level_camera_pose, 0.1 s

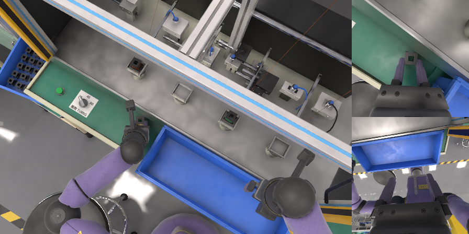R 187 707 3, 0 100 0, 86 0 -52, 68. L -112 965 223, 2 81 59, 100 0 -3, 25. Camera 1051, 0 97 25, 100 0 0
R547677251500600500586500448068 L472741306502581559600500497025

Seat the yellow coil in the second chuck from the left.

L470740305494581558600500509001
